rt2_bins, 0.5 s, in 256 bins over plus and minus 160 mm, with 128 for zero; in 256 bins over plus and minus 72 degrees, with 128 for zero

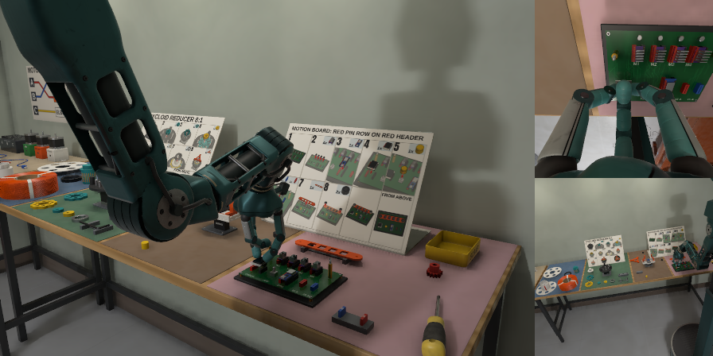R 499 21 49, 2 0 -100, -57 -82 -1, 18, tips 0 -13 153, 12 7 154, 21 -12 130. Base. Camera -184 -436 414, 82 52 -24, 53 -85 -2

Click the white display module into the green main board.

0 128 128 129 128 128 128 159 128 86 144 171 153 153 92 149 143 128 128 128
